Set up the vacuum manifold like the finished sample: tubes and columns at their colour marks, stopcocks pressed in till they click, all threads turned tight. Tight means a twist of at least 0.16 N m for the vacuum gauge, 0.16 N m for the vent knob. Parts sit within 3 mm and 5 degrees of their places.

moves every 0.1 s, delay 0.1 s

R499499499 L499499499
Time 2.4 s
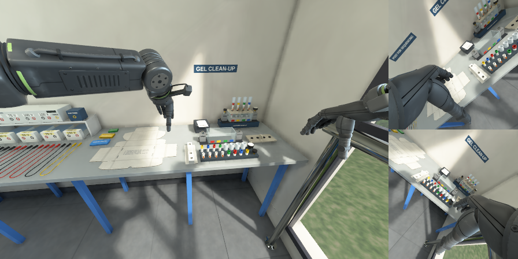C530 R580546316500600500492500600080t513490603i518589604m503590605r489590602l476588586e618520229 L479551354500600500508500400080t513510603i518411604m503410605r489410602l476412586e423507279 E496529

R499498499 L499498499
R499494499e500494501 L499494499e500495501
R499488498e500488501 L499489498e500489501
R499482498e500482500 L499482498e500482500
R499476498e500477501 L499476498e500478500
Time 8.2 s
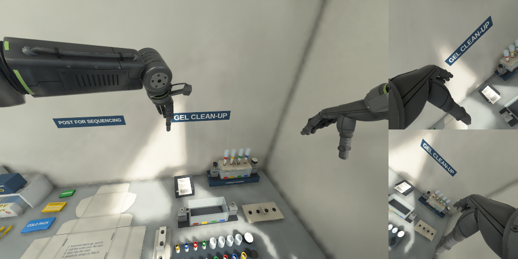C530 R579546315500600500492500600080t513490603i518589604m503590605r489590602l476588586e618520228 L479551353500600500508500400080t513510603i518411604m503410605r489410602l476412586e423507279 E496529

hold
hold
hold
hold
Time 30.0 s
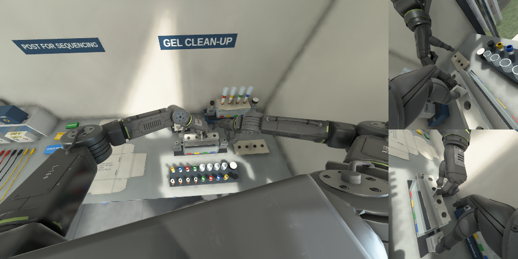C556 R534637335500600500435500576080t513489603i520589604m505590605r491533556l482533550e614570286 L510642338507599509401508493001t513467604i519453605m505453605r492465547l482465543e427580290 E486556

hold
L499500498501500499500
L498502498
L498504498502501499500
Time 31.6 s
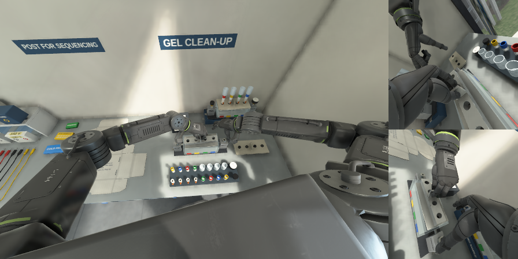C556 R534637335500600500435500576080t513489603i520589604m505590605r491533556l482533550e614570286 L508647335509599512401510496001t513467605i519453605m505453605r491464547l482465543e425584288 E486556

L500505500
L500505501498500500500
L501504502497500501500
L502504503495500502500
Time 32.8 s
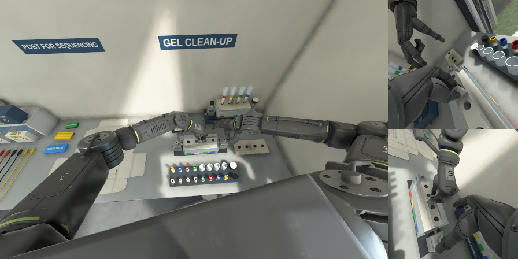C556 R534637335500600500435500576080t513489603i520589604m505590605r491533556l482533550e614570286 L509654338506600503400506495001t513467605i519453605m505453605r491464547l482465543e433587289 E486556

L500506498
L500506498t500486495i499506498m500506497
L499506499
L499506499
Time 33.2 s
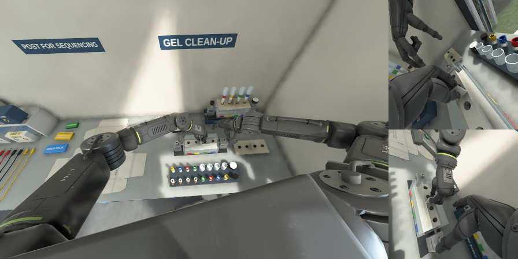C556 R534637335500600500435500576080t513489603i520589604m505590605r491533556l482533550e614570286 L509656338506600503400506495001t512467605i519453605m505453605r491464547l482465543e435588288 E486556

L499506499
L499506499
L499505498
L500505498
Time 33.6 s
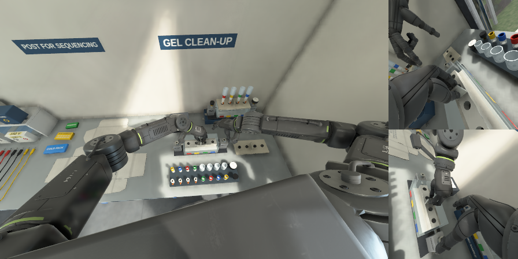C556 R534637335500600500435500576080t513489603i520589604m505590605r491533556l482533550e614570286 L509659338506600503400506495001t512467605i519453605m505453605r491464547l482465543e436590288 E486556

L500506498
L500506499
L499506499
L499506499
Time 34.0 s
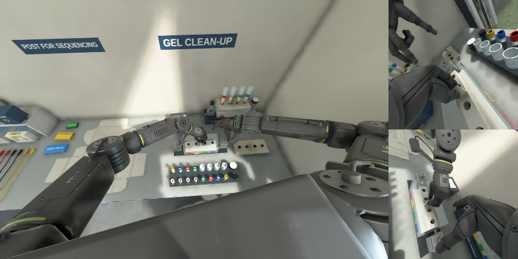C556 R534637335500600500435500576080t513489603i520589604m505590605r491533556l482533550e614570286 L509661338506600503400506495001t512467605i519453605m505453605r491464547l482465543e437591287 E486556

L499506499
L499506498
L499506498
L500506498
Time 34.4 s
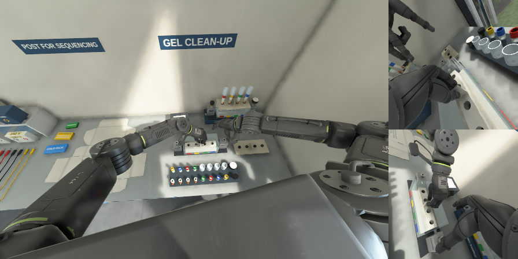C556 R534637335500600500435500576080t513489603i520589604m505590605r491533556l482533550e614570286 L509664338506600503400506495001t512467605i519453605m505453605r491464547l482465543e439592286 E486556

L500505499
L499503499
hold
hold
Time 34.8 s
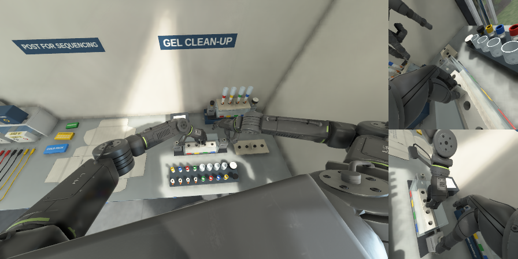C556 R534637335500600500435500576080t513489603i520589604m505590605r491533556l482533550e614570286 L509665338506600503400506495001t512467605i519453605m505453605r491464547l482465543e440593286 E486556

Rt500502501i500495501m500498500 L499501499t501490496i499506498m500506497
Rt500507501i500490501m500492500 Lt500496499i500502499m500502499
Rt500511501i500486501m500488500 L499500499t500501500i500499500m500499500
Rt500512501i500488500m500488500 L499498499t500501500
Rt500512500i500489500m500488500 L498485498t500502500i500498500m500498500
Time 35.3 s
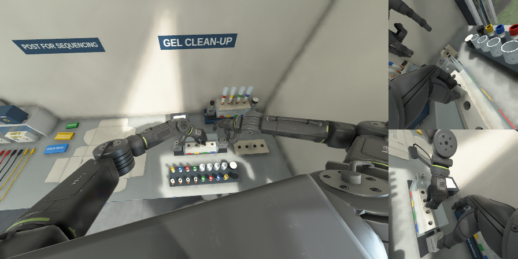C556 R534637335500600500435500576064t513500605i520575606m505579605r491533556l482533550e614570286 L509665338506600503400506495004t512468605i520451605m505452605r491464547l482465543e440593286 E486556

R498499498t500512500i500489500m500488500 L496469498500499500500t500502500i500497500m500497500e480483508
R492498493t500511500i500489500m500488500 L488458495500495500500t500504500i500496500m500496500e464475508
R484498487t500512500i500495500m500488500 L478457490499490500500t500504500i500497500m500497500r500500501l500500501e453472505
R473506478i500495500m500495500 L467467486499484500500i500499500m500499500r501502503l501502502e447473498
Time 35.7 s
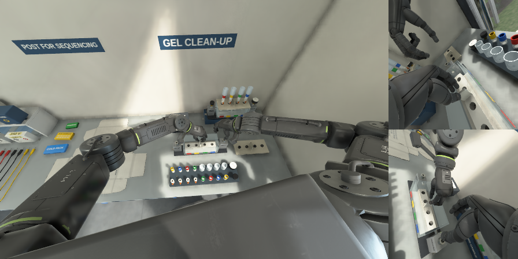C556 R532637334500600500435500576040t513512605i520563606m505566605r491533556l482533550e613570286 L507656337505600504400505492010t512471605i520448605m506448605r491464547l482465543e433588288 E486556

R464515472500501500500t500503500m500496500 L460477482499480500500m500501500r500502505l500501504e446476491
R459522467t500499500i500499500m500499500 L457486481499477500500i500501500r500501503l500501503
R456525466t500507499i500495499m500494499r500501499l500500499 L457489480499476500500r500500502
R456526465500501500500t500502500i500499500m500499500l501500500 L457490481498476500500r500500502l500500501
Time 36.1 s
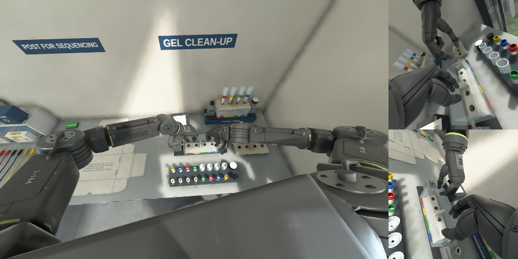C556 R519643323500600500435500576030t513517605i520560605m505560605r491533556l482533550e606582289 L492648331504600504406505465012t512473605i520448605m506449605r492466551l481467547e411579284 E486556

R456526465t500508498i500496499m500497499l500500499 L457491481498476500500l501500501
R456526465500501500500t500499500i500501500m500502500l501500500 L456491481498476501500l501500501
R457526465501501500500t500498500 L456492481499476501500r500500502l500500501
R459525467501501500500l500500501e462537495 L456491482499475501500l500500501
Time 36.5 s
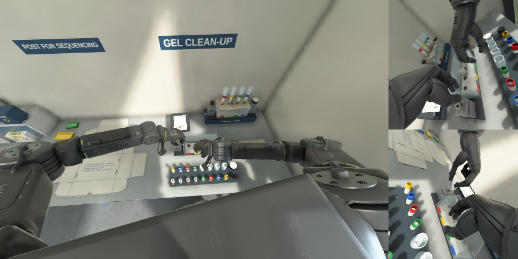C556 R506651313500600500436500577024t513522604i520558605m505559605r491534555l482533550e597594289 L479645326502600503418504443012t512473605i520448605m506449605r492466553l482467548e400579276 E486556

R462523469500501500500 L456492482499475500500r500500502l500500501
R470520476 L456492482499476500500l500500501
R478516482 L457492482499476500500l500500501
R488510489 L457492482499476501500
